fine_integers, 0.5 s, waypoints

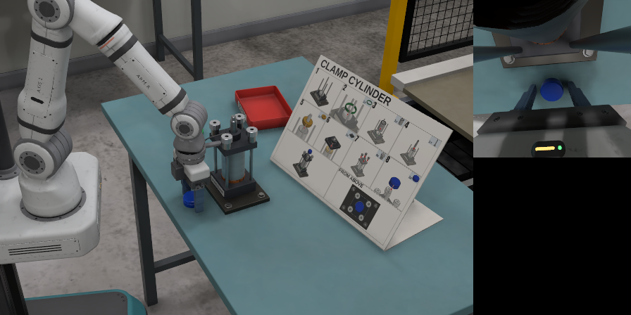R 409 -130 12, 0 0 -100, 32 -95 0, 64. Camera 336 -1386 1027, 12 81 -58, 99 -14 0
40899,-13032,1217,-31004,-5020,9,6397

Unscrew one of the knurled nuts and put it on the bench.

40897,-12992,7728,-31381,-766,77,6397
